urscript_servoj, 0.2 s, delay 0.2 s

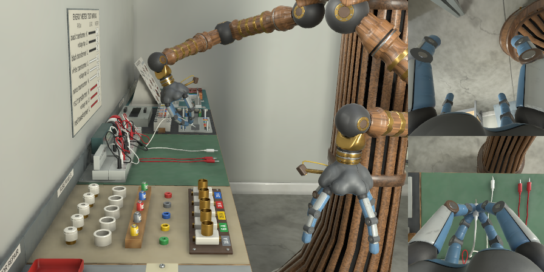R joints 51 78 -106 95 96 -95 0, 554 -293 119, -46 -2 -89, 61 72 -33, 9, tips 0 -13 177, 13 0 177, 1 15 177, -15 -2 177. L joints -25 -54 67 129 48 -97 96, 158 597 51, 0 0 -100, 45 -89 0, 195, tips 0 110 179, 110 0 179, 0 -110 179, -110 0 179. Torso joints 459. Base. Camera 550 1700 576, -3 -97 -25, -100 3 3
servoj([0.8921, 1.3645, -1.8505, 1.6616, 1.6700, -1.6631, -0.0086]) # right
rq_move(243) # right
set_thumb([0.000, -0.013, 0.177]) # right
set_index([0.013, 0.000, 0.177]) # right
set_middle([0.001, 0.015, 0.177]) # right
set_ring([-0.015, -0.002, 0.177]) # right
servoj([-0.4374, -0.9368, 1.1610, 2.2594, 0.8441, -1.6957, 1.6803]) # left
rq_move(0) # left
set_thumb([0.000, 0.110, 0.179]) # left
set_index([0.110, 0.000, 0.179]) # left
set_middle([0.000, -0.110, 0.179]) # left
set_ring([-0.110, 0.000, 0.179]) # left
set_torso([0.459])
set_base([0.000, 0.000, 0.0000])

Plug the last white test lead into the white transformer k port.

servoj([0.9826, 1.4106, -1.8056, 1.7538, 1.4861, -1.5098, -0.0128]) # right
rq_move(255) # right
set_thumb([0.000, 0.002, 0.167]) # right
set_index([-0.010, -0.001, 0.162]) # right
set_middle([-0.003, -0.010, 0.161]) # right
set_ring([0.010, 0.003, 0.161]) # right
set_base([0.000, 0.000, 0.0002])
